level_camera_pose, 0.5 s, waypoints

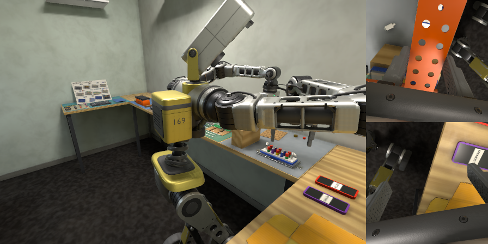R 398 307 621, 0 100 -1, 90 0 -43, 110. L 418 288 878, -1 100 0, -81 -1 -58, 47. Base. Camera 498, -1 33 94, 100 4 0
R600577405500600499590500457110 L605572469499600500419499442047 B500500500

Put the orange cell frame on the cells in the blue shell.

R599577405500600499590500457110 L616592452500600500417500444037
